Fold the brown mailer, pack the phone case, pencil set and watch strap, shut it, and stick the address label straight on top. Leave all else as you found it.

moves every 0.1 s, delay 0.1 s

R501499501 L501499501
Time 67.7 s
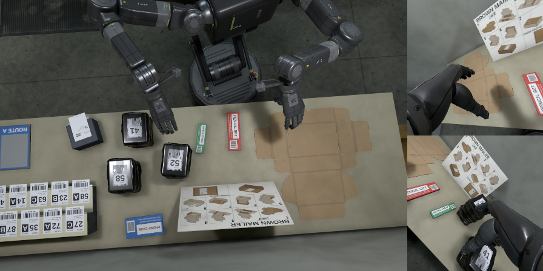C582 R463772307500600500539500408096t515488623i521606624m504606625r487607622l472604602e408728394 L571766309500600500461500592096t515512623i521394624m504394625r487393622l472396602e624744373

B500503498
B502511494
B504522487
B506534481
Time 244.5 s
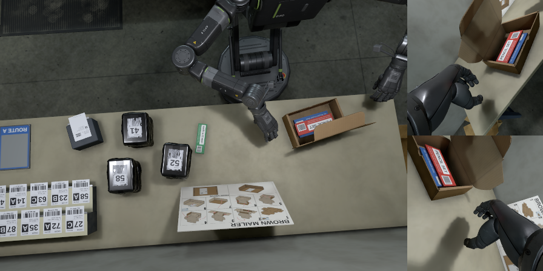C582 R559807302493598483578495438070t515504624i521589626m504589626r487590622l472591608e476768364 L677795340506599489528509596030t515475624i521431625m504430625r487430622l473429609e721769433

R446506495497486503500
R446506495496486503500
R446506495496487503500
R445506495497487503500
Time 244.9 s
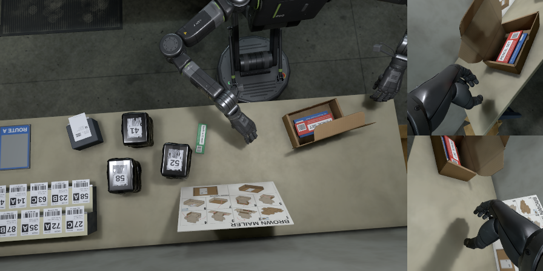C582 R536809299494597477589495454070t515504624i521589626m504589626r487590622l472591608e465768376 L677794340506599489528509596030t515475624i521431625m504430625r487430622l473429609e721769433

R445505495497486503500e489497517
R446506496497486503500
R446505495496487503500
R446506495496487504500
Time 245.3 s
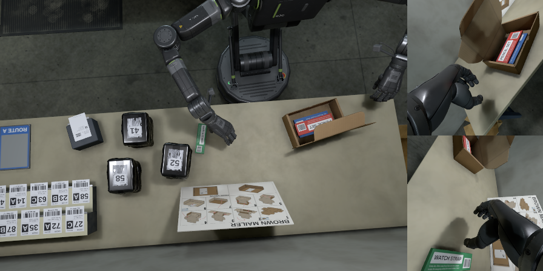C582 R513812296495596471596497473070t515504624i521589626m504589626r487590622l472591608e459768383 L677794340506599489528509595030t515475624i521431625m504430625r487430622l473429609e721769433

R450506495497487504500
R469503497498491502500
R490501499
hold
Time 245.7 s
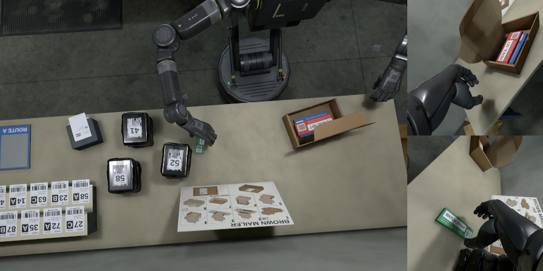C582 R494814293497594466599499489070t515504624i521589626m504589626r487590622l472591608e459769384 L677794340506599489528509596030t515475624i521431625m504430625r487430622l473429609e721769433

R501499501
hold
hold
R501499500
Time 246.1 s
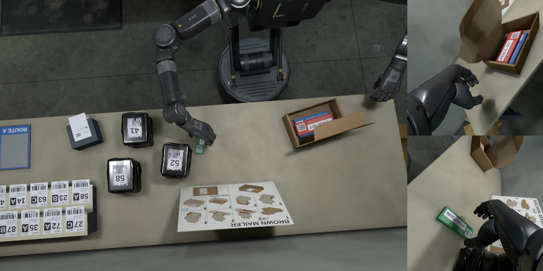C582 R493814293497594466599500490070t515504624i521589626m504589626r487590622l472591608e459769384 L677794340506599489528509596030t515475624i521431625m504430625r487430622l473429609e721769433

hold
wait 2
R500518501
R500535501
R500537501
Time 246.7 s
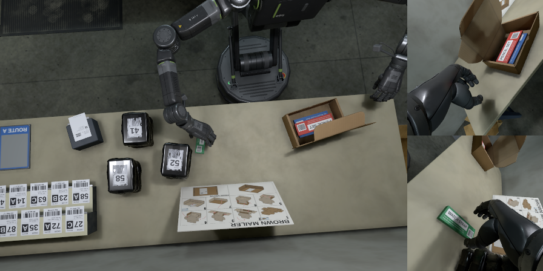C582 R494822293497594466599500490070t515504624i521589626m504589626r487590622l472591608e459771384 L677794340506599489528509596030t515475624i521431625m504430625r487430622l473429609e721769433

R500525500500499500500e502504499
R500513500
hold
hold
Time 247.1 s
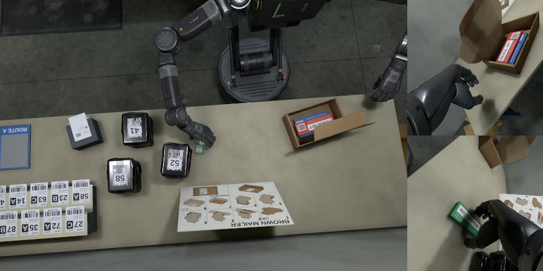C582 R494829293497594466600499490070t515504624i521589626m504589626r487590622l472591608e460772383 L677794340506599489528509596030t515475624i521431625m504430625r487430622l473429609e721769433

Rt500502500i500498500m500497500r500498500l500497501
Rt500505500i500496500m500495500r500496500l500495501
Ri500496500m500495500r500496500l500495500
Rt500504500i500495500m500495500r500496500l500496500
Rt500504500i500495500m500495500r500495500l500496500
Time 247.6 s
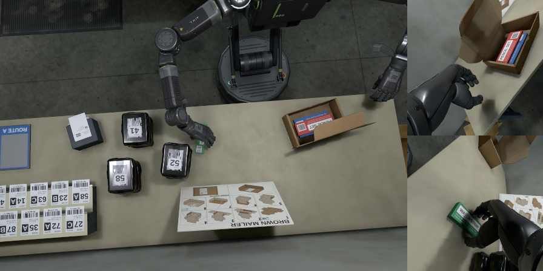C582 R494829293497594466600499490063t515508624i521587625m504585626r487586622l473586610e460772383 L677794340506599489528509596030t515475624i521431625m504430625r487430622l473429609e721769433

Rt500504500i501495500m500495500r500495500l500495500
Rt500504500i501495500m500495500r500495500
Rt500504500i500495500m500494500r500495500l500496500
Rt500504500i500495500m500494500r500495500l500496500
